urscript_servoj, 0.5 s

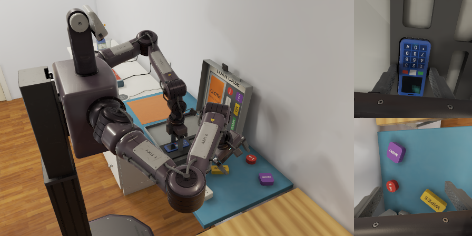R joints 66 72 -60 123 -78 -24 35, 498 -288 944, 50 0 -87, -86 -15 -49, 110. L joints 102 12 -113 106 -67 5 6, 389 3 847, 0 0 -100, 4 -100 0, 57. Torso joints 685. Base. Camera -62 -966 1700, 35 75 -55, 91 -42 0
servoj([1.1564, 1.2633, -1.0548, 2.1422, -1.3668, -0.4214, 0.6148]) # right
rq_move(0) # right
servoj([1.7815, 0.2070, -1.9704, 1.8587, -1.1738, 0.0957, 0.1041]) # left
rq_move(123) # left
set_torso([0.685])
set_base([0.000, 0.000, 0.0000])

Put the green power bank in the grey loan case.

servoj([1.1575, 1.2600, -1.0550, 2.1412, -1.3697, -0.4227, 0.6168]) # right
servoj([1.8277, 0.3226, -1.9146, 1.8720, -1.2428, 0.1910, 0.2063]) # left
rq_move(102) # left
